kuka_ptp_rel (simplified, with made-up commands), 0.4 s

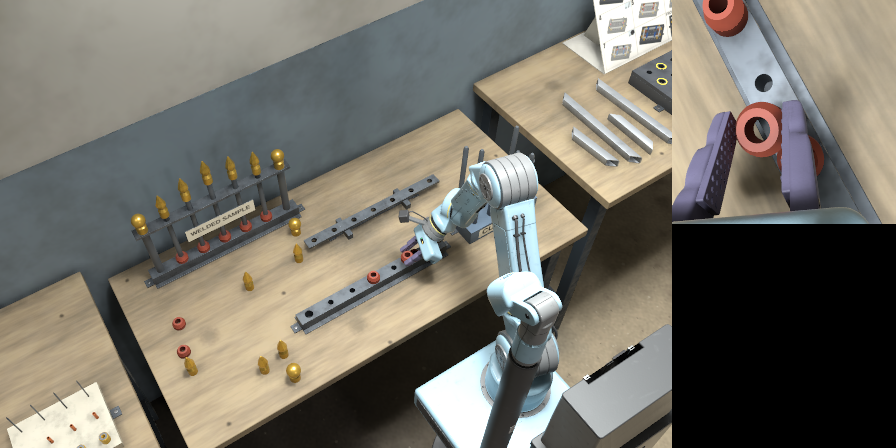R joints 15 26 2 130 57 55 19, 474 39 76, 24 67 -70, 94 -33 1, 31. Torso joints 370. Base. Camera -380 672 1562, 55 -28 -79, -52 -85 -6

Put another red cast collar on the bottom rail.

PTP_REL {A1 -2.00, A2 0.60, A3 0.74, A4 0.03, A5 3.06, A6 -1.80, A7 0.19}
GRIP(0.0)
